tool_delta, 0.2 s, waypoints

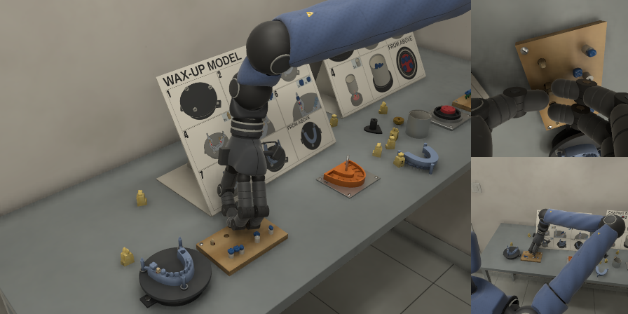R -6 633 756, -11 94 -31, 44 -24 -87, 0, tips 0 -12 159, 15 11 161, -15 9 159. Base. Camera 658, -1 54 84, 100 1 0

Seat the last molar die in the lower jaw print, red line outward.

R495504485497503484501t500502499i500498499m500500501 B500501500
